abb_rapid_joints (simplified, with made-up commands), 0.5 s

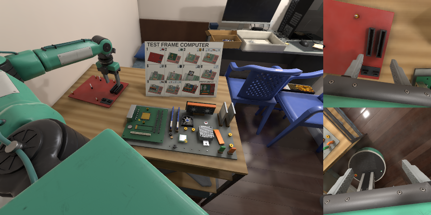R joints 112 56 -90 124 -70 98 -111, 441 -235 284, 0 0 -100, 0 -100 0, 110. L joints 103 94 -109 92 89 -84 19, 433 680 90, 0 0 -100, 35 -94 0, 62. Torso joints 606. Base. Head 40 47. Camera 114 53 577, 52 44 -73, 64 -77 0
T_ROB_R: MoveAbsJ [111.6,56.3,-89.8,124.1,-69.8,98.0,-110.7], v10, fine, tool0;
T_ROB_R: g_MoveTo 110.0;
T_ROB_L: MoveAbsJ [103.0,93.8,-108.8,92.3,88.9,-84.3,19.0], v10, fine, tool0;
T_ROB_L: g_MoveTo 61.5;
Set_torso [606.2];
Set_base [0.0,0.0,0.0];
Set_head [39.9,47.1];

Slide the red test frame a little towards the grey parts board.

T_ROB_L: MoveAbsJ [102.4,94.1,-109.0,91.6,88.6,-83.4,18.1], v30, fine, tool0;
Set_base [0.1,-0.1,0.0];
